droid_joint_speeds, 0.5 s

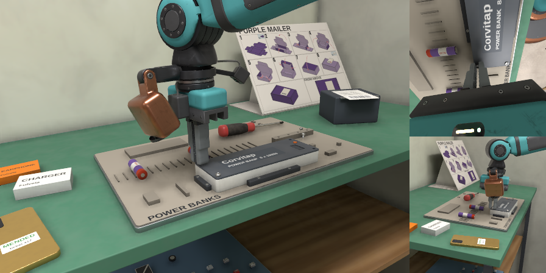R joints -24 -13 118 0 74 -71, 476 183 900, -1 0 -100, -100 -8 1, 7. Camera 25 431 1106, 82 -47 -32, -51 -86 -5

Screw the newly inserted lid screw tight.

[0.00, 0.00, 0.00, 0.00, 0.00, 2.03, 1.00]
